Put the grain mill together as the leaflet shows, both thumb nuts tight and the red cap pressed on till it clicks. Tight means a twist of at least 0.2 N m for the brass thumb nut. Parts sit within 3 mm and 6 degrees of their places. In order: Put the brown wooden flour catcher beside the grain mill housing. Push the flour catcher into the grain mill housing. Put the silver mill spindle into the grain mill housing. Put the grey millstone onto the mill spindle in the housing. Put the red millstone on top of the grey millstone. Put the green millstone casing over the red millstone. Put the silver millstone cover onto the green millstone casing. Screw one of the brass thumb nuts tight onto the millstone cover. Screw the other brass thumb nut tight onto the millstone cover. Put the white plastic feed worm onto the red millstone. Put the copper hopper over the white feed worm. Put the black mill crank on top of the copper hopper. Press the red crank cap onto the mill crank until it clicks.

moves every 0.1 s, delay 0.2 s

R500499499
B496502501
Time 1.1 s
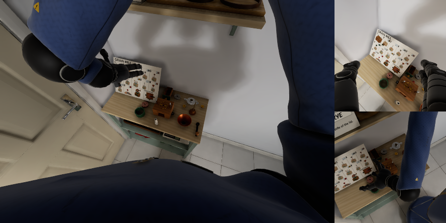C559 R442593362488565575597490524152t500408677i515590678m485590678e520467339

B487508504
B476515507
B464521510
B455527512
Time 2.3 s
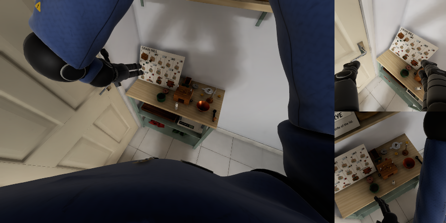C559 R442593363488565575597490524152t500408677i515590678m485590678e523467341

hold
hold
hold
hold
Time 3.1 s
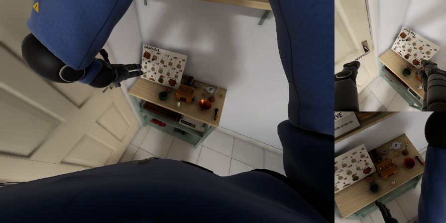C559 R442593362488565575596490524152t500408677i515590678m485590678e520467339

hold
hold
R499499498
R499500498e498499504
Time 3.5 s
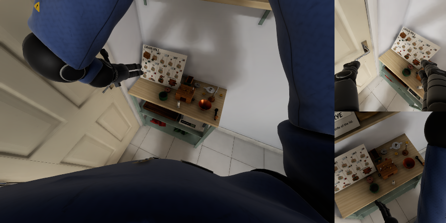C559 R442593362488565575597490524152t500408677i515590678m485590678e520467339

Re495497505
R500499499e494495506
R500499499e497498505
Re500499503
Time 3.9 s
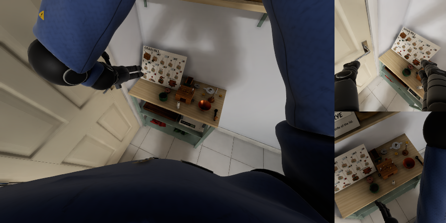C559 R442597362488565575597490524152t500408677i515590678m485590678e518469339

hold
hold
hold
hold
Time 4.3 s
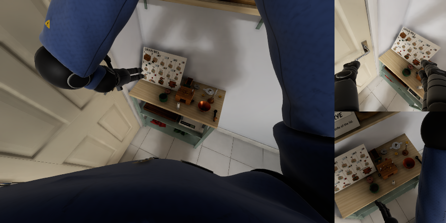C559 R442599362488565575597490524152t500408677i515590678m485590678e517470340

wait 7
R501501499t500507500i500494500m500494500
R503503500t500512500i500488500m500488500
R506505500500500499500t500511500i500489500m500489500e502499500
R508506501t500509499i500490499m500490499e501495497
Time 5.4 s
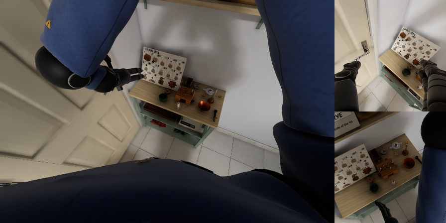C559 R442599362488565575597490524151t500412677i515586679m485586679e517470340

R510508501500500499500t500507499i500490499m500490499e502498500
R511510502499500499500t500506500i500489500m500489500e506504505
R514513503499500498500t500506500i500488500m500488500e508506507
R516515504t500507500i500488500m500488500e504501502
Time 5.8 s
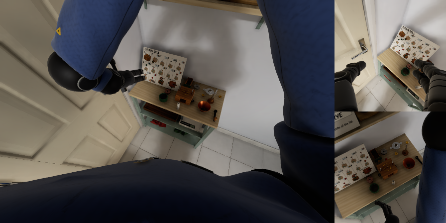C559 R446603363489565575596489524124t500425676i515571678m485571678e517469339

R518516504499500498500t500508500i500488500m500488500e504501502
R518515503t500508500i500488500m500488500
R519516503499500498500t500508500i500488500m500488500
R519517505t500509500i500488495m500488495
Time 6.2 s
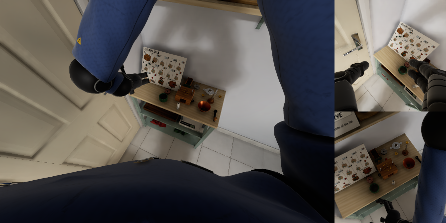C559 R453609365490566574596487524101t500433677i515557678m485557678e517470340

R519517505500500498500t500509500i500488489m500488489
R519517504499500498500t500510500i500487483m500487483
R518516504499500498500t500509500i500489487m500489487
R518516504499500498500t500512493i500489493m500489493
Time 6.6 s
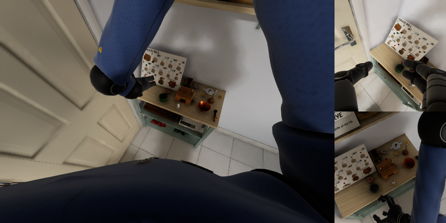C559 R461617368492567574596484525074t500444677i515540670m485540670e520474344

R518517504500500498500t500512487i500490498m500490498
R519517504500500498500t500512484i500494500m500494500
R519517504499500498500t500511488i500496500m500496500
R518517504499500498500t500509494e512511509
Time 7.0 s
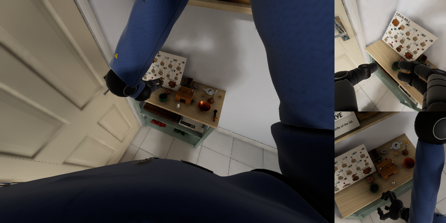C559 R469624370493568573595482525045t500459667i515527660m485527660e524479348

R519516505499500498500t500507498e513514509
R518516504499500498500t500506500e521522515
R518517504499500498500t500496501i500498499m500498499e525524516
R518517505500500498500t500503500i500500499m500500499e520520513
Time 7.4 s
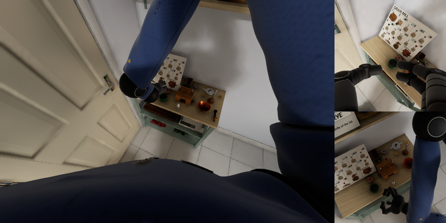C559 R477632372495569572595480526032t500470658i515525660m485525660e528484352

R518517505500500498500i500501500m500501500e517517510
R517516503499500498500i500501500m500501500e517515509
R518517504499500498500e518515509
R518517504500500498500
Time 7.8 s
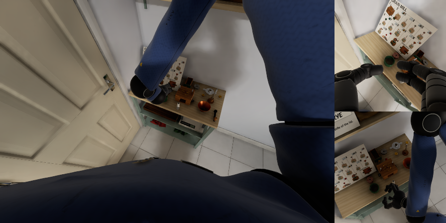C559 R485639374497570572594478526029t500473659i515524660m485524660e535492357

R518517504500500498500
R518517504499500498500
R517517504499500498500
R518517504499499498500
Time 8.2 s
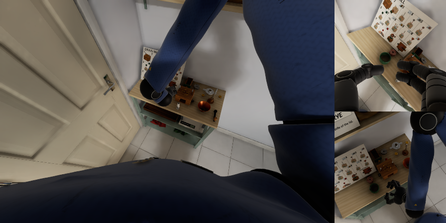C559 R493647377499570571593475526028t500474658i515525660m485525660e540498360

R517517504
R518518504499500498500e531523508
R517517504e533527508
R517517504500500498500e539531508
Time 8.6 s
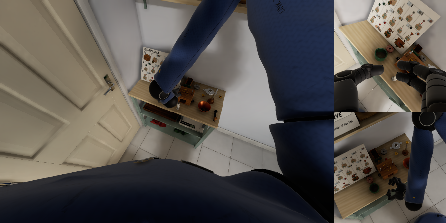C559 R501655379500571570592474527028t500474658i515525660m485525660e549505363

R516517505500500498500e543534507
R516518504499500498500e540530504
R515517503e541530502
R513516503500500499500e541534501
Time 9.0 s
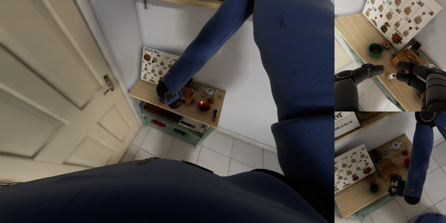C559 R509663381502572569592471528028t500474658i515525660m485525660e562517366

R511514503500500499500e533528500
R509513502e524519499
R506511501500499499500e522516498
R505508500e523518498
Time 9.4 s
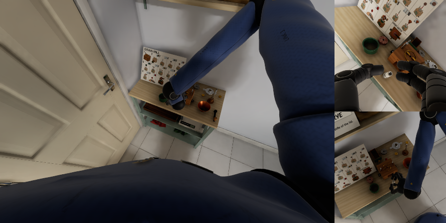C559 R514670383503573569591470528028t500474658i515525660m485525660e576529367

R503506499e522519498
R501504499e520516497
R499502499e514511498
Re509507499
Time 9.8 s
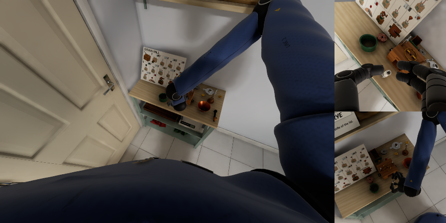C559 R517674384503573569591469528028t500474658i515525660m485525660e583535366

hold
hold
hold
hold
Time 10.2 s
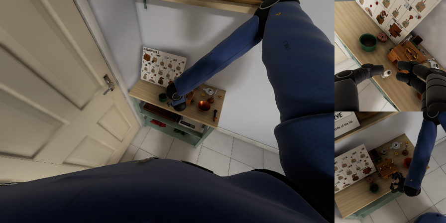C559 R516674384503573569591469529028t500474658i515525660m485525660e585538366

R499498498
R498498497
hold
hold
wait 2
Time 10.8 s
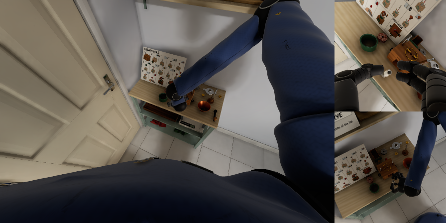C559 R516674383503573569591469529028t500474658i515525660m485525660e585538366

Re503500500
Re503499500
Re504499500
Re504499500
R499500499e505500500
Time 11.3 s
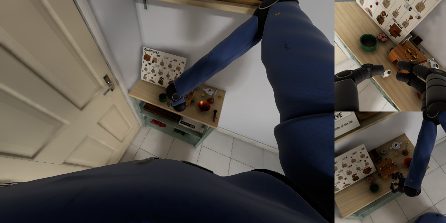C559 R516675383503573569591469529028t500474658i515525660m485525660e585539366

Re505500500
hold
Re505500500
Re505500500
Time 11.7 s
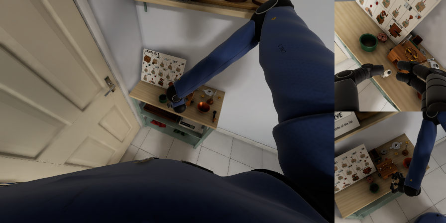C559 R517679383503573569591469528028t500474658i515525660m485525660e585542366

Re505499500
R498499498e504499500
Re504498500
Re504498499
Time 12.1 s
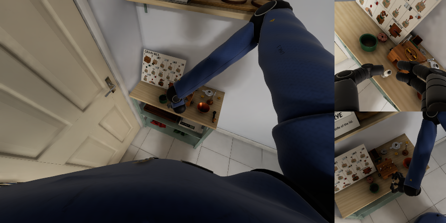C559 R516680383503573569591469529028t500474658i515525660m485525660e585543366

Re505498499
Re505497499
Re504495499
Re503495499
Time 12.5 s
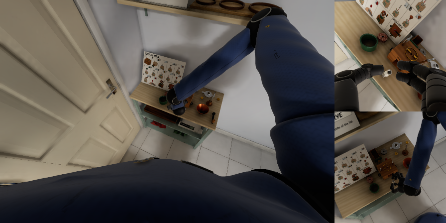C559 R516686383503573569591469529028t500474658i515525660m485525660e585548366

R498498499e503494499
Re502493499
R499498498e502493499
R499498498e501493499
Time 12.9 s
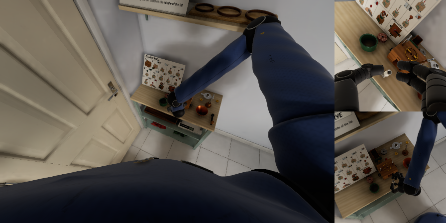C559 R516692383503573569591469528028t500474658i515525660m485525660e584553366

Re501494499
hold
hold
hold
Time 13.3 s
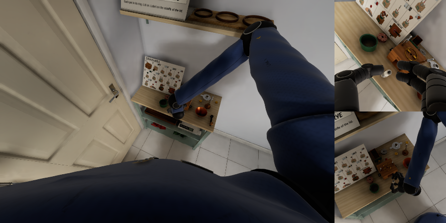C559 R516698383503573569591469528028t500474658i515525660m485525660e584556366

hold
R499499499
R502506499e515510495
R506513499500501500500e529523491
R508521501e535531487
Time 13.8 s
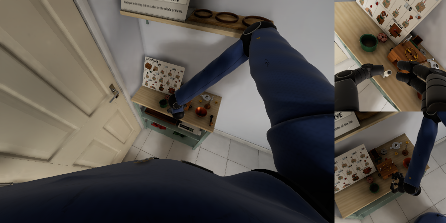C559 R516698383503573569591469529028t500474658i515525660m485525660e584556366

R507525505e533530486
R503524506e526526487
R500520506t500503500i500496500m500496500e518519490
R497516505t500511500i500488500m500488500e512513493
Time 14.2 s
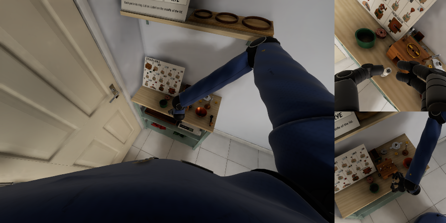C559 R519707384504573568591469528028t500474658i515525660m485525660e596569361

R497513504t500501499i500499500m500499500e510512492
R498507502t500501500i500498500m500498500e510507494
Rt500501500i500495500m500499500e509504495
Ri500495500m500500501e508503495
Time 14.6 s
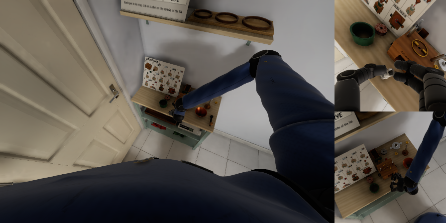C559 R519715387504573568591469528015t500481658i515518660m485518660e603579357

R499498499500500500500t500504500i500495500m500501500
Rt500504500e504501498
Rt500504500
Rt500501499i500499499m500497499
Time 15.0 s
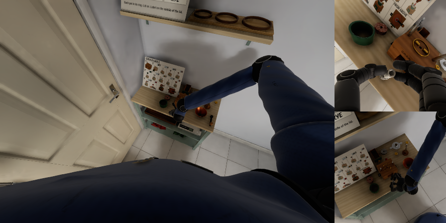C559 R519715387504573568591469528013t500481659i515515660m485519660e607582355

Rt500502497i500497498m500494498
Rt500504496i500495497m500492497
hold
Rt500505498i500496499
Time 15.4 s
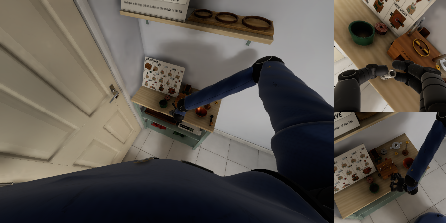C559 R519715387504573568591469528010t500484658i515513659m485519660e608583354

Rm500493498
R499497499
R499489499t500505498i500499500m500492497
R500480498i500499500
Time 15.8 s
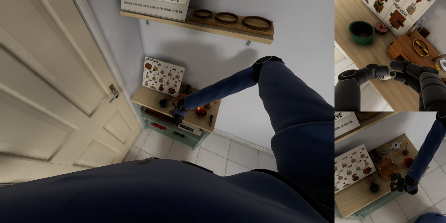C559 R519715387504573568591469528006t500485657i515508657m485518660e608583354

R509477495500501499500
R521479490501503498500t500505498m500492497
R536485482502506496500t500504499i500500501
R547491477502507495500i500501501m500493498
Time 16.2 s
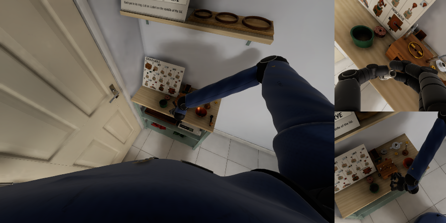C559 R521709387504573568591469528005t500485657i515507657m485518660e612582353

R544500479503507495500t500503499
R533508485503505496500i500501501
R517517491502503497500t500502499i500502501m500494497
R505519497m500495497
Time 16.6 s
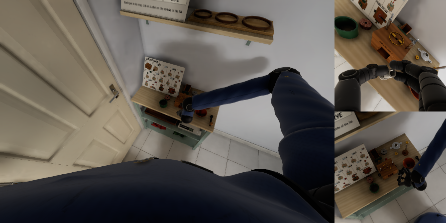C559 R538705379513571569591464520005t500485658i515507658m485518661e626591343

R499513499t500502499
Rt500502499
Rm500495498
hold
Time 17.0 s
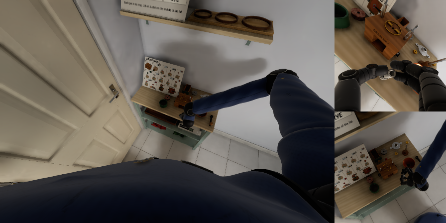C559 R543712377517569570591461517007t500484659i515509659m485518660e624591343

Rt500503499
hold
hold
R498502499497500500500
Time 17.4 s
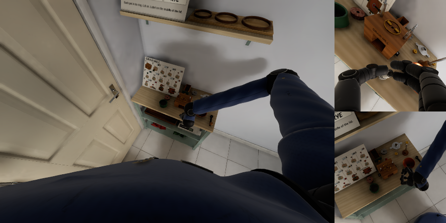C559 R543712377517569570591462517006t500484658i515509659m485517660e624591344

R498506499495500500500e499492503
R498507500494500501500t500501499e499489503
R498506500494500501500m500495498e499488504
R498502500496500501500e498488504
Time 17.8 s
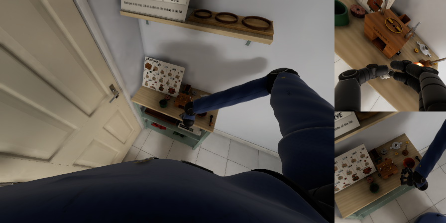C559 R543714377517572567591462518006t500484659i515509659m485518661e624590344

Rt500503499
hold
hold
R498498499
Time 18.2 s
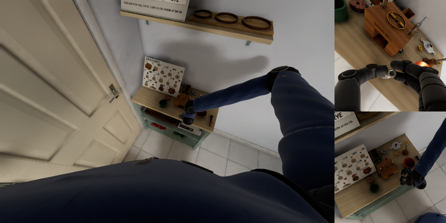C559 R543716377516576563591464520007t500484659i515509659m485517661e624588344

Rt500497504i500509508m500501503
Rt500472519i500534521m500527518
Rt500445521i500553522m500547521
Rt500436512i500564511m500561512
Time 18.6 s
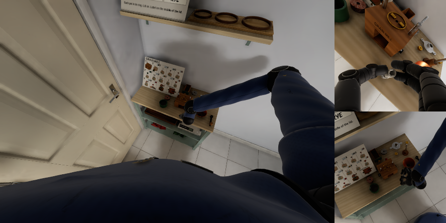C559 R543716377516576563591464520012t500482662i515514664m485519663e624588345

Rt500455500i500545500m500543501
Rt500478496
Rt500489497i500514496m500513497
Rt500496499
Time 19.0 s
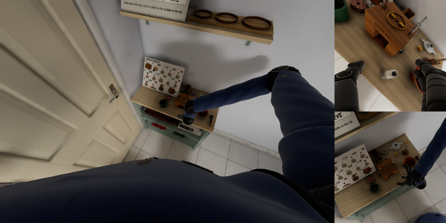C559 R543716377516576563591464520142t500416679i515580681m485581680e624588345

Rt500497499
R499498499t500498499i500502500
R499495499t500499499
R499491499t500499500
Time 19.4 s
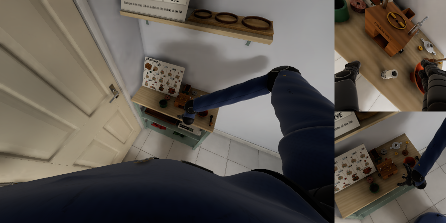C559 R543716377516576563591464520152t500409677i515590678m485590678e624588345

R499487499
R499484499
R499484500
R500485500500501500500t500505500i500495500m500496500
